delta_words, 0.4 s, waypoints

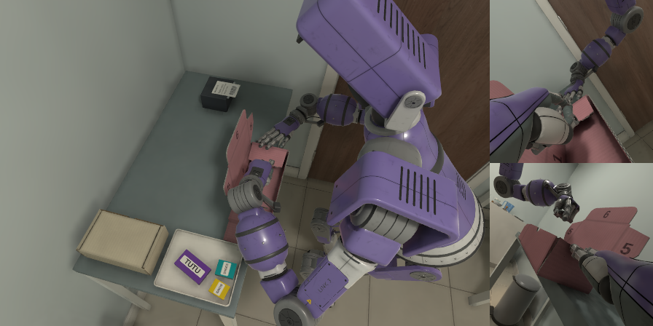R 114 945 702, -41 79 -46, -59 -61 -52, 30, tips 54 104 74, 27 144 96, 5 154 101, -18 143 100. L 54 830 497, 7 96 27, -27 28 -92, 0, tips 33 -78 94, 29 -110 121, 5 -40 64, -10 -38 59. Base. Camera 1670, 0 83 56, 100 1 0

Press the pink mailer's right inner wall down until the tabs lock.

R right 1 down 10 tipaway 1 tipright 2 close 14t502499500i496483515m498489511r505504494 L right 12 down 31 away 40 tipright 1t500500501i501501500m500500500r500501501 B500501500
